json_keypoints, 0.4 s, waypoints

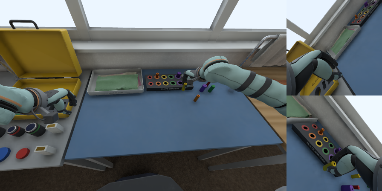R 566 -301 81, 0 0 -100, 100 0 0, 12, tips 13 26 105, 18 50 106, 3 50 105. L 440 206 148, 0 0 -100, -98 17 0, 20, tips 13 -23 105, 18 -55 105, 3 -56 105. Base. Head -8 38. Camera 208 -13 491, 60 -11 -79, -14 -99 4
{"right": {"points": [565.9, -301.0, 200.6, 549.7, -300.8, 80.6, 581.3, -300.9, 80.5], "thumb": [12.7, 26.0, 104.5], "index": [17.5, 50.4, 105.8], "middle": [3.1, 50.1, 105.1]}, "left": {"points": [440.3, 206.4, 268.3, 420.6, 209.7, 148.3, 460.2, 202.7, 148.4], "thumb": [12.9, -22.9, 104.5], "index": [17.7, -55.4, 105.1], "middle": [3.4, -55.8, 105.1]}, "base": [0.0, 0.0, 0.000], "head": [-0.141, 0.663]}

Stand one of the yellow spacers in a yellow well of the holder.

{"right": {"points": [641.8, -255.4, 212.2, 631.4, -255.4, 92.3, 651.4, -255.4, 92.2], "thumb": [13.6, 37.0, 101.5], "index": [17.5, 42.4, 102.8], "middle": [4.1, 47.1, 104.1]}, "left": {"points": [441.0, 206.8, 267.9, 421.1, 209.9, 147.9, 460.9, 202.8, 147.9], "thumb": [12.7, -22.4, 104.2], "middle": [3.5, -55.6, 105.4]}, "base": [0.0, -0.1, 0.000], "head": [-0.143, 0.664]}
